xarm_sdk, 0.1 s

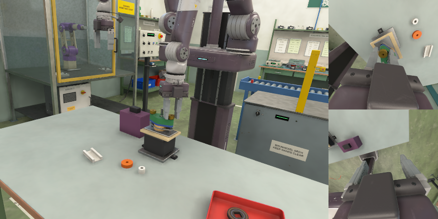R 325 -384 369, 0 -1 -100, 0 -100 1, 94. L 390 104 167, 0 0 -100, 83 -55 0, 31. Base. Camera 1006 547 438, -75 -58 -31, -63 77 7
right.set_servo_cartesian([324.7, -384.0, 369.2, 179.5, 0.1, 0.0])
right.set_gripper_position(850)
left.set_servo_cartesian([390.4, 103.8, 167.5, 179.8, 0.1, 56.4])
left.set_gripper_position(281)
base.move(0.0, 0.0, 0.0)

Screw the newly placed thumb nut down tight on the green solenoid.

right.set_servo_cartesian([324.7, -383.7, 369.3, 179.5, 0.1, 0.0])
left.set_servo_cartesian([390.3, 103.4, 167.8, 179.6, -0.1, 83.9])
left.set_gripper_position(286)
base.move(-0.1, -0.1, 0.0)
